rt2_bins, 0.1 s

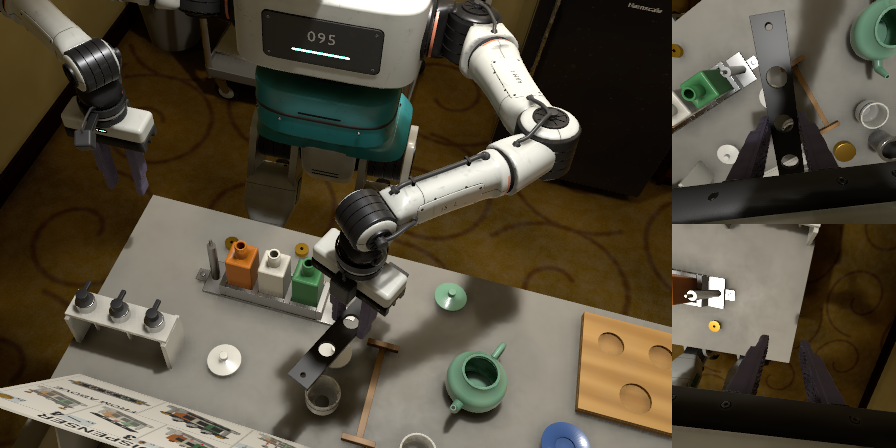R 379 -280 181, 0 0 -100, -2 -100 0, 42. L 539 143 167, 0 0 -100, 44 90 0, 37. Base. Camera 1049 179 1110, -58 -8 -81, -21 98 5

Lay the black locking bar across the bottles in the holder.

0 128 128 128 128 128 128 171 115 111 128 129 128 95 254 128 128 128
